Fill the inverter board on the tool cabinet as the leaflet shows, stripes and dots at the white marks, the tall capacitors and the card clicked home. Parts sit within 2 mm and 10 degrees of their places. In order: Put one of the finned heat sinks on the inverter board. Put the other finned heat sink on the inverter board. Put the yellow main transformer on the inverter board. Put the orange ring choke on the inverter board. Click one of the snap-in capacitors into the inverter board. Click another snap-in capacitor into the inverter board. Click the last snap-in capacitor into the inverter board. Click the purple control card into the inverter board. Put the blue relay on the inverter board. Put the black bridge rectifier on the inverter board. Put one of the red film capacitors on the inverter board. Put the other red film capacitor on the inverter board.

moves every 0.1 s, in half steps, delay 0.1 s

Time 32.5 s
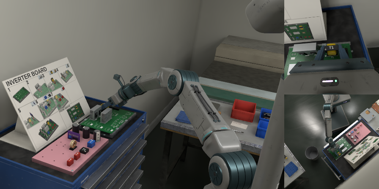C522 R467674625432568527536499593051e547600538

hold
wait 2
R501472498
R500444496
R496424485
R493426470500500500495
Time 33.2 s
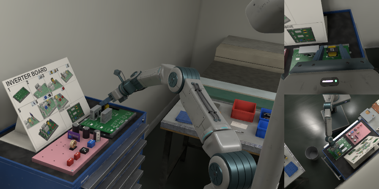C522 R467666625432568527537499593050e547596537

R487444440
R481468412
R476486396
R475496394499498497500
R477500395e512448459
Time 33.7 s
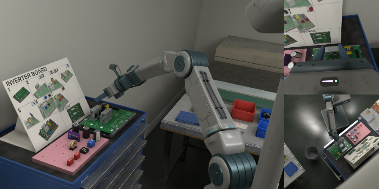C522 R463655604432568528537499593045e549578526

R477500395e513454464
R477502395e512460463
R475502394498500499500e507464463
R477500395e507470468
R476498396
